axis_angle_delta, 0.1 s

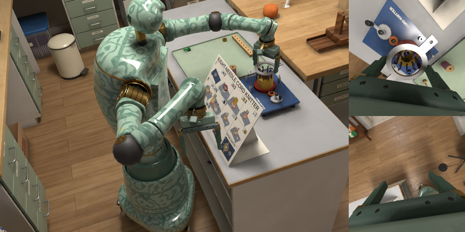R 345 -399 283, 10 -41 -91, -96 -26 1, 110. L 588 230 165, 1 0 -100, -81 58 0, 103. Base. Camera 482 -1248 1241, -18 71 -68, 98 13 -12

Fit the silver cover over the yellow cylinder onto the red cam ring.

right position: 0.0 0.0 0.0
left position: 0.1 0.1 -0.6; gripper: 9.4
base: 0.0 0.0 0.0
